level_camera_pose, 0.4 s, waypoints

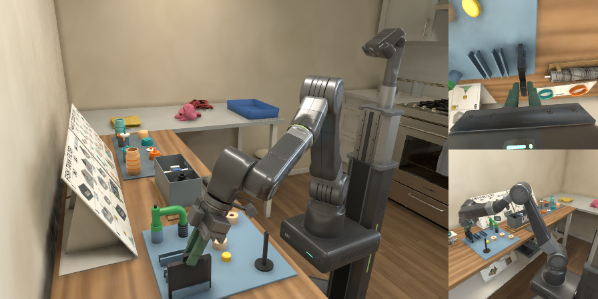R -63 463 584, -41 90 -17, 39 0 -92, 17. Base. Camera 573, 1 34 94, 100 -3 0
R484616396459590483539500408017 B500500500

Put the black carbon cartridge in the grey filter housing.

R484612396459590483539500408000
